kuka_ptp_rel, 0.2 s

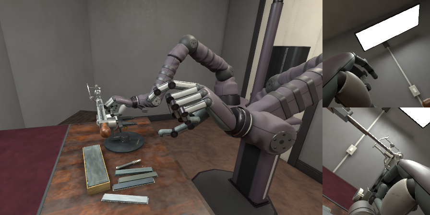R joints -19 61 -14 91 13 -56 -14, 819 -100 160, 76 3 -65, 65 3 76, 0, tips 22 46 89, 16 43 140, 6 35 80, -9 32 71, -22 31 63. L joints 68 39 50 107 -62 -53 5, 723 424 362, 90 -29 -33, -34 0 -94, 45, tips 15 1 140, 15 -84 140, 7 -35 80, -9 -32 70, -22 -32 63. Torso joints 539. Camera 838 744 500, -33 -88 -33, -94 33 4

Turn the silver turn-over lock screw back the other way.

R: PTP_REL {A1 -2.37, A2 3.01, A3 1.07, A4 -7.77, A5 18.41, A6 -2.01, A7 -11.95}
R: SET_index({index_x 0.2, index_y -1.4, index_z 0.5})
L: PTP_REL {A1 -0.03, A2 -0.01, A3 0.01, A4 0.02, A5 0.05, A6 0.02, A7 -0.06}
L: GRIP(45.0)
